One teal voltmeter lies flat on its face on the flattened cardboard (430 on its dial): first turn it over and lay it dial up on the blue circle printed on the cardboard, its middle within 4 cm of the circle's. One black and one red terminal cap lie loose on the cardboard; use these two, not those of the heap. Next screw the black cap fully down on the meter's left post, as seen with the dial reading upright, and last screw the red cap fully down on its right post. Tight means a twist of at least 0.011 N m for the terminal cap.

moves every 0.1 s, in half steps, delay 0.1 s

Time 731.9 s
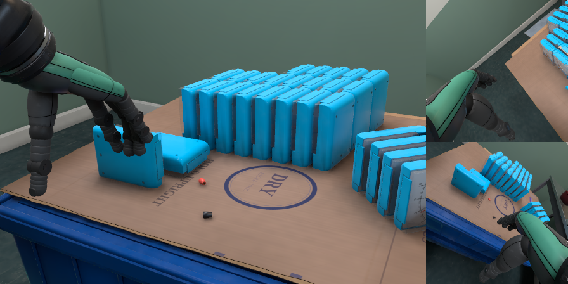C522 R463550362500600501554499584096t515488623i521606624m504606625r487607622l472604602e403488273 L424506483500600500446500416096t515512623i521394624m504394625r487393622l472396602e331490469

hold
Rt500499499i500502499
Rt500492497i500509496m500505498r500503499
Rt499485492i500515491m500514492r500509495l499505497
Rt501480487i500522485m500516489r500515490l499511492
Rt501483486m500515488r500517488l498517485
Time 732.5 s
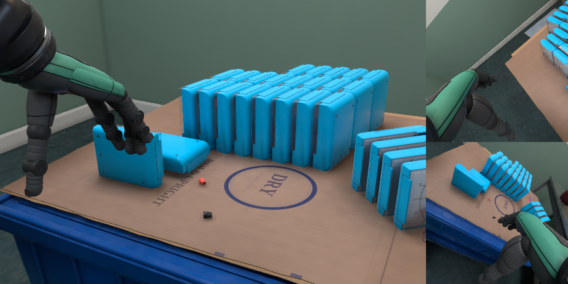C522 R463550362500600501554499584096t515477618i521616619m504616620r487613619l471607600e403488273 L424506483500600500446500416096t515512623i521394624m504394625r487393622l472396602e331490469

Rt500490491i500510491r500511491l499513488
Rm500508494r500507494
Rt499499498r500505495l499504495
Rt500501500i500499501m500501500r500502499l500502498
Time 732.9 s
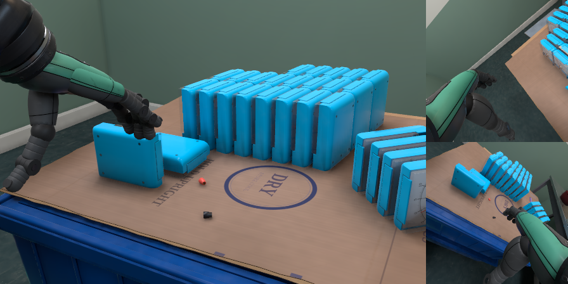C522 R463550362500600501554499584096t515464607i521629608m504629610r487627607l470622587e403488273 L424506483500600500446500416096t515512623i521394624m504394625r487393622l472396602e331490469

R511494529500498506500t500507506i500493506m500492506r500493506l502494507e531536513
R527484576500494511500t500512510i500487510m500487510r500489509l502489511e582580539
R541476611500492517500t500511509i500487510m500487510r500488509e626592568
R546472621501492520500t500509506i500487509m500488509r500488508l501490508e648546577 L501498501
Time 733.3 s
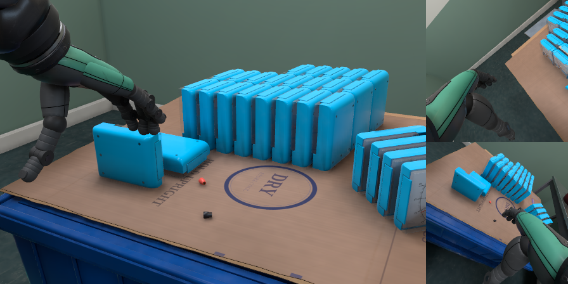C522 R466548372495600501552502586096t515472614i521620615m504620617r487621613l472614595e418501281 L424506482500600500446500416096t515512623i521394624m504394625r487393622l472396602e332490469

R541472619502492521500i500487508m500487507r500488507l500490507e652490578
R537470621503492520500t500504502i500486506m500486504r500488505e648440577
R534472618505492518500t500504502i500493503m500489502r500489502l500495503e632414582
R531474612506494517500t500506503i500497501m500496500r500497501e614392589
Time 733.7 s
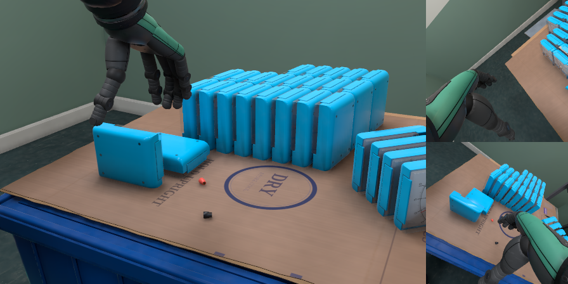C522 R474542397480598500546509589096t515480619i521604625m504604625r487605621l472603603e448491298 L424506482500600500446500416096t515512623i521394624m504394625r487393622l472396602e331490469

R530474605506496517500t500508504i500496500m500497500r500496500e594364595
R527476603508496518500t500510504
R527472605509498517500t500503501i500498501l500497501
R524468611512502517500t500512503i500493502m500496501
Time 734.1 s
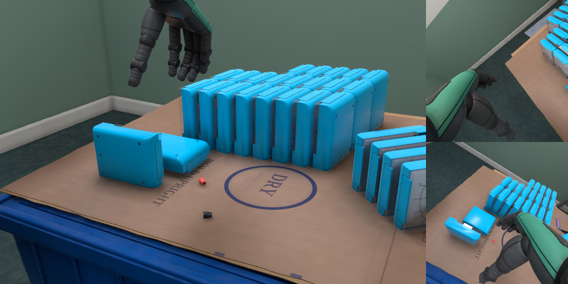C522 R481537419468595502541512590095t515490623i521599625m504599625r487600621l472602604e464462321 L424506483500600500446500416096t515512623i521394624m504394625r487393622l472396602e331490469

R513462617516504518500t500501500i500499500m500500501l500501499
R493454609526512516500t500506501i500502499m501500500l500503499
R477450591533520515500t500499500i500504499m500502500l501498501
R477464553524516509500m500501499
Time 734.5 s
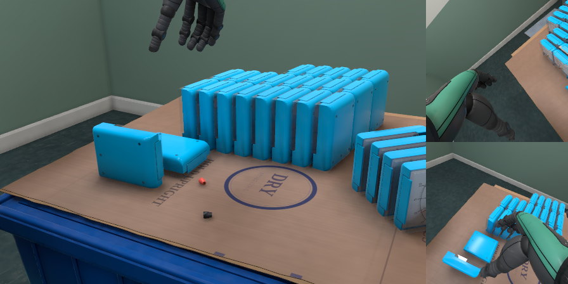C522 R481526444457588519546503589089t515495625i521599626m504599626r487600621l472601604e467456337 L424506483500600499446499416096t515512623i521394624m504394625r487393622l472396602e331490469

Rt500499500l500498501
Rl500499501
R500502500
R500502500l500501500 L500502500
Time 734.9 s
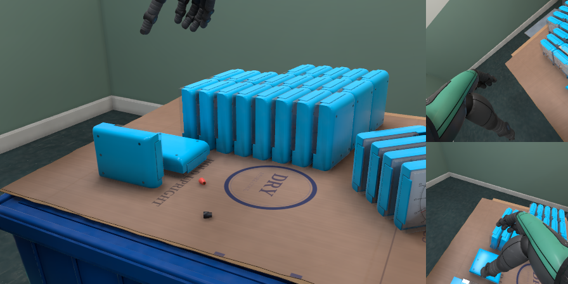C522 R480524446457587524549500587090t515494625i521599626m504599625r487600621l473598605e467456337 L424506483500600500446499416096t515512623i521394624m504394625r487393622l472396602e331490469

R500510500e503516497 L500510500e506520497
R500526500499500501500e506534497 L500526500e513548495
R500544500e508552497 L501544501499500501500e517574497
R501556501e508558497 L503554503e518584498
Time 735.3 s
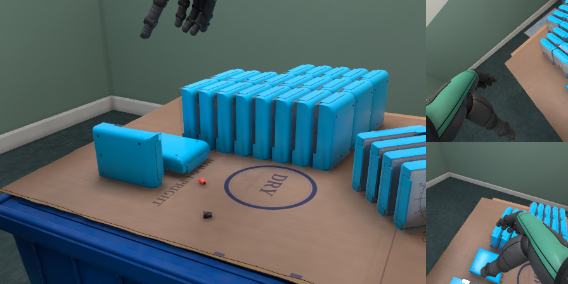C522 R479528446456587524549501587090t515494625i521599626m504599625r487600621l473599605e467462337 L424510482500600499446499416096t515512623i521394624m504394625r487393622l472396602e333499468

R501560501e510560498 L501560501499500501500e518586498
R501554501500500500500e508556497 L500554500e516580501
R500546500e507556496 L499548499e516574504
R499542499e507556493 L500542500e517570505
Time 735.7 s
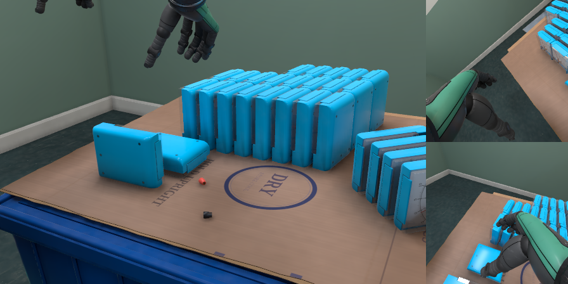C522 R480540447456587524549501587090t515494625i521599626m504599625r487600621l473599605e469474336 L424522483499600498446498416096t515512623i521394624m504394625r487393622l472396602e336516468

R500540500e507556493 L500540500e519568507
R500542500e507560493 L500542500e520570505
R500542500e507562493 L500542500e520570505
R500538500e505562491 L500540497e521568504
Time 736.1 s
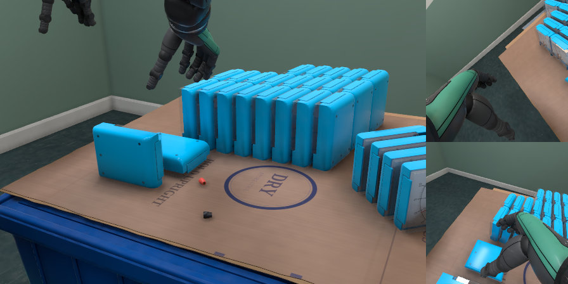C522 R480551447456587524549501587090t515494625i521599626m504599625r487600621l473599605e471486335 L424532483499600498446498416096t515512623i521394624m504394625r487393622l472396602e340531469

R499536499500500500500e505560491 L499536499e523568502
R500532497e504562490 L499532499e526568502
R499522499501500499500e502568486 L499522499501500499500e528558508
R499506499e501550487 L498506496e517530514
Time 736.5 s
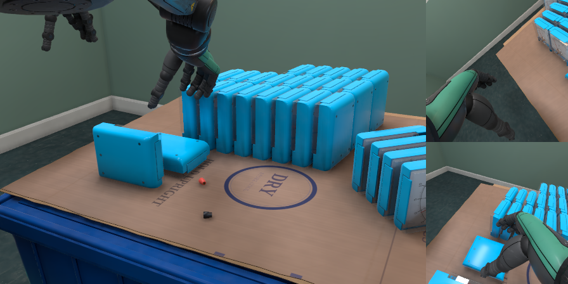C522 R480557446456587524549501587090t515494625i521599626m504599625r487600621l473599605e472500332 L424539483499600498446498416096t515512623i521394624m504394625r487393622l472396602e345544470

R499496499 L498494496
hold
hold
R500504500
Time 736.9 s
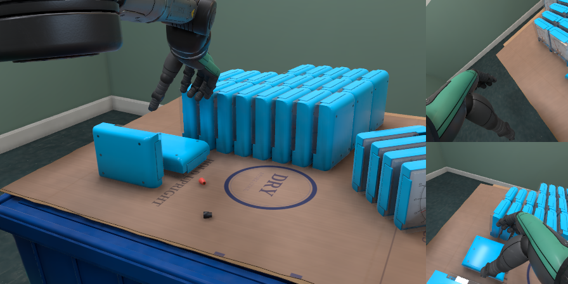C522 R479556446456587525549500587090t515494625i521599626m504599625r487600621l473599605e471502331 L424538482500600499446500416096t515512623i521394624m504394625r487393622l472396602e346544471

R501504501500500500500
R502514504
R504528510
R504548510
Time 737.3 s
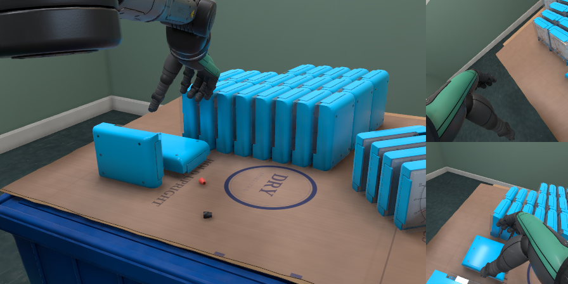C522 R480558447456587525549500587090t515494625i521599626m504599625r487600621l473599605e472501333 L424538483500600499446499416096t515512623i521394624m504394625r487393622l472396602e346544472

R502564507
R500574503
R500574500
R500556500
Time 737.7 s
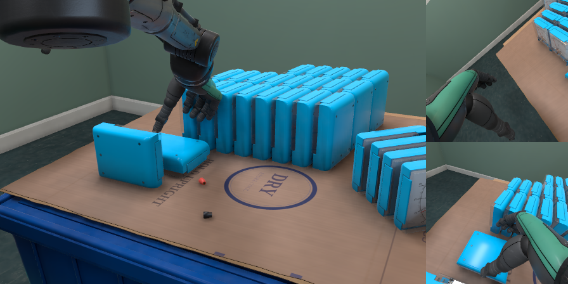C522 R480573448456587524549500587090t515494625i521599626m504599625r487600621l473599605e474501338 L424538483500600499446499416096t515512623i521394624m504394625r487393622l472396602e346545472

R500526500500500500500
R500504500
hold
Rt500499500i500501500m500501501r500501500
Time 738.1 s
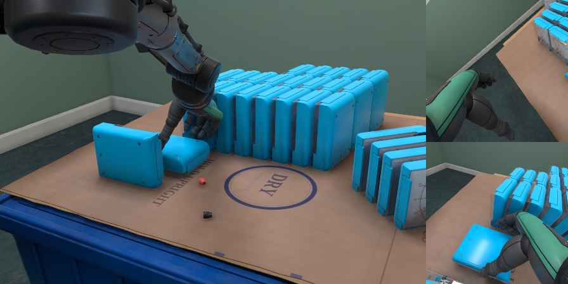C522 R481577448457587524549500587090t515494625i521599626m504599625r487600621l473599605e474502340 L424538482500600499446499416096t515512623i521394624m504394625r487393622l472396602e346545471

Rt500494498i500507498m500507500r500507500l499506497
Rt500490496i500510496m500510498r500510498l499509495
Ri500508497m500508498r500508498
Rt500495498
Rl500502499
